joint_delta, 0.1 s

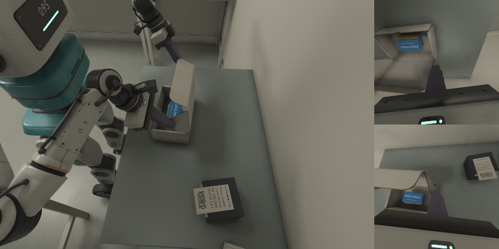R joints 61 55 -66 129 51 -82 78, 475 -179 171, 51 13 -85, -9 -98 -20, 0. L joints 92 45 -100 120 -121 64 82, 501 107 170, 48 -21 -85, 9 98 -20, 0. Torso joints 406. Base. Camera 537 -519 703, -1 54 -84, 100 3 0

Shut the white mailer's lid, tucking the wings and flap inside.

R496457487509471471536500 L488464503510477521545500 B500500500
